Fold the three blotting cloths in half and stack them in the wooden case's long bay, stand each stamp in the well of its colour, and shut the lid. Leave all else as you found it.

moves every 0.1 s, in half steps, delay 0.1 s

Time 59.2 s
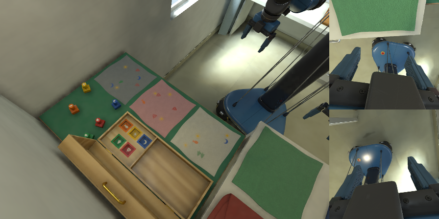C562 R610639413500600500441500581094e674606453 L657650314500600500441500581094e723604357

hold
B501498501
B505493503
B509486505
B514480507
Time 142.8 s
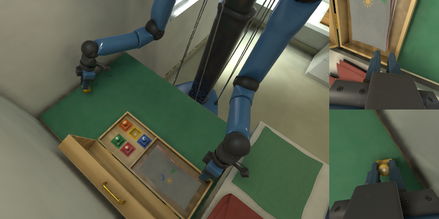C562 R405692381461590480454500589022e496644436 L548681271477593472559537572017e593644359

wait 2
R500476500
R500450500
R502430499
R505422496
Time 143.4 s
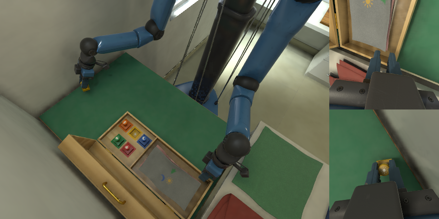C562 R405687381461590480454500589022e495644435 L548681271477593472559537572017e593644359

R521436481500496500500
R543458462500492500500
R563480445502488499500
R576494433502486499500
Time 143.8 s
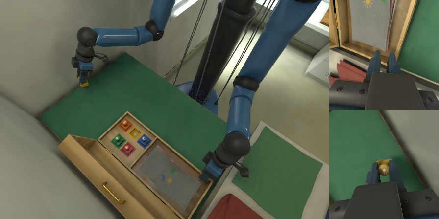C562 R410673377461590479452500588022e495643434 L548681271477593471559537572017e593644359

R580500427499486498500
R582500427498484499500
R583500429500484500500
R581500429500484500500
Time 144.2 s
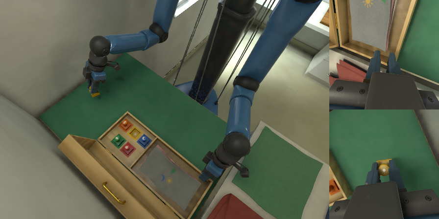C562 R427672361464590475442499582022e501644431 L548681271477593472559537572017e593644359

R581498429499484498500
R582500427499484498500
R582500427500486500500
R581500429498486501500
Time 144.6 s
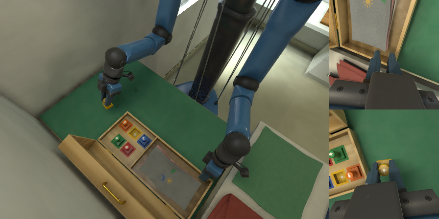C562 R445672345467590472433499574022e505644426 L548681271477593471559537572017e593644359

R581498429498484499500
R581500429499484498500
R579500430500486500500
R572504436500486500500
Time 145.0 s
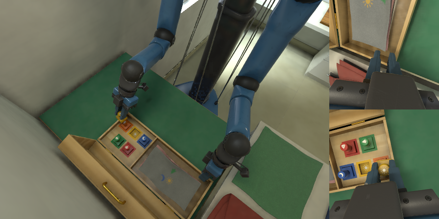C562 R463673329471590468425499567022e508642419 L548681271477593471559537572017e593644359

R550520458499490498500
R525540480499494498500
R508550493
R502550499
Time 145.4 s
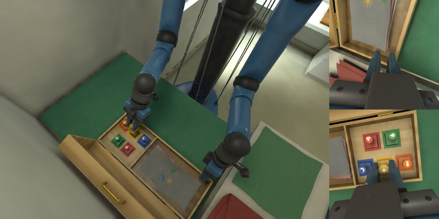C562 R474677319473590466421499561022e511640415 L548681271477593472559537572017e593644359

R500532500
hold
hold
hold
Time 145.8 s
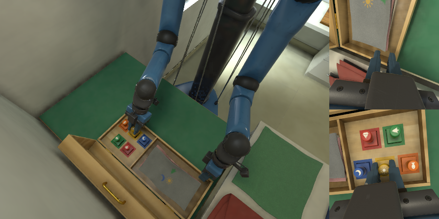C562 R475685319474590466420500561022e511641415 L548681271477593472559537572017e593644359

R499500502
R501504502
R501506502498500501500
R501508502
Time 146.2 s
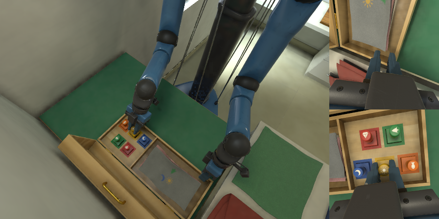C562 R475685319474590466420500561022e511641416 L548681271477593472559537572017e593644359

R501508502
R502510501501500502500
R502510501
R500510500
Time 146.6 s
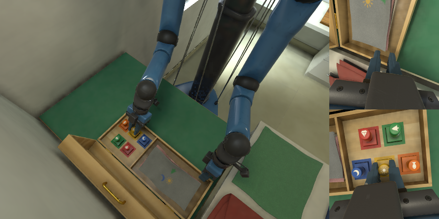C562 R475687319473590465420499561022e511641416 L548681271477593472559537572017e593644359

R500508500
R500508500
R500508500
hold
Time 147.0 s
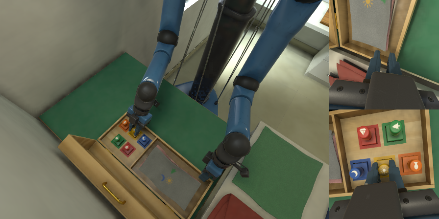C562 R475689319473590465420499560022e511641417 L548681271477593472559537572017e593644359

hold
R501500502
hold
R500500500
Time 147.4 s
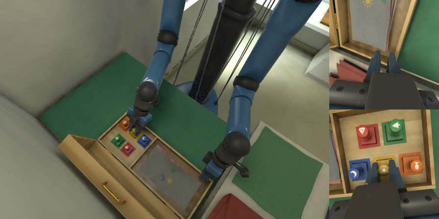C562 R475690319473590465420499560022e511641417 L548681271477593472559537572017e593644359

hold
R500500500500500500510
hold
hold
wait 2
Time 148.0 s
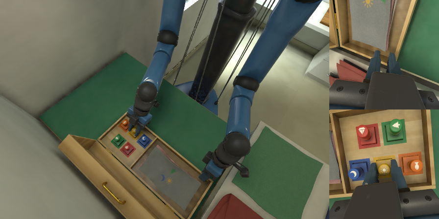C562 R475690319473590465420499560032e511641417 L548681271477593472559537572017e593644359

hold
R500494500 L491488499
R500486500 L475470495
R500478500 L458450492
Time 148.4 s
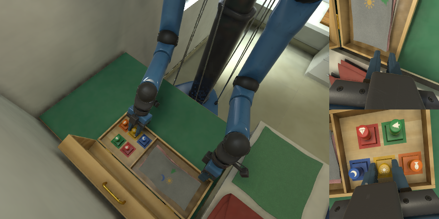C562 R475689319473590465420499560032e511641417 L547679271477593472559537572017e593644358

R500470500 L443436492
R500466500 L436426490
R498466501 L434424489
R500472508 L431428488498500501503
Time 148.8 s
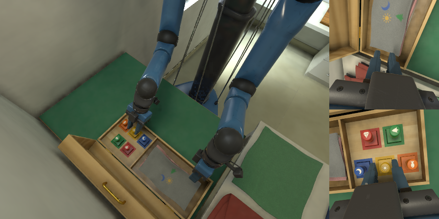C562 R475683319473590465420499560032e511641416 L534664269477593471559537572017e586640351

R501478525 L425436487497500503500
R503486543 L418444485495500506500
R503494558 L412454485492500507500
R503500566 L407460484490500507500
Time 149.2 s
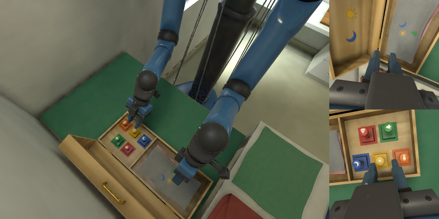C562 R475678326473590465420499560032e512643420 L517651265475592469558540571020e575633343

R504500568 L405460483490500509500
R505500570 L405460483490502509500
R504500568 L407460483490502509500
R504500568 L407460483490500509500
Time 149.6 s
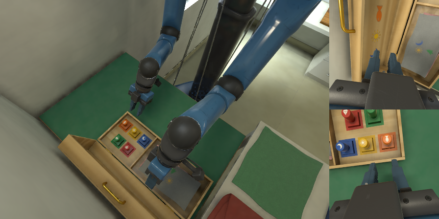C562 R476678341473590465420499560032e515647433 L496643262469587462556549567020e564625338

R504500568 L407458483488500510500
R502500562 L416462484490500507500
R503500549 L434470489492500507500
R503500530 L460482491
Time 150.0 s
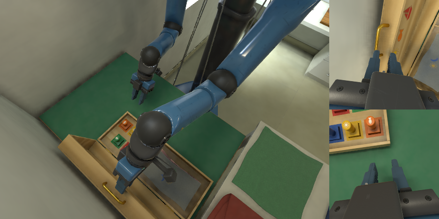C562 R477678355473590465420499560032e519648446 L476634259464583456553556564020e553615335

R502500512 L484492495
hold
L502500499
hold
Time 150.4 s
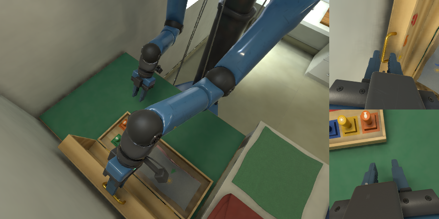C562 R478678358473590465420499560032e520649450 L473633258463582455552558563020e550611335

L497508497
L492522488499500502500
L488530483
L488530483
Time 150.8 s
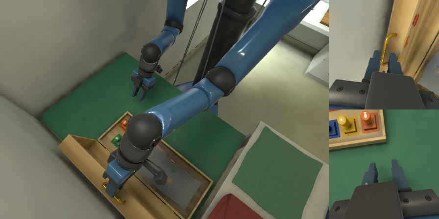C562 R478678358473590465420499560032e520649450 L471636256463581455551558563020e550611334

L490526486
L493522490
L494512494
hold
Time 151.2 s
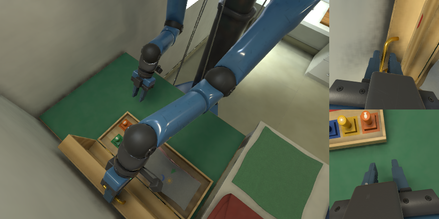C562 R477678358473590465420499560032e520649450 L469642253463581455551558563020e549609333

hold
L501500502500500500485
hold
L500500500
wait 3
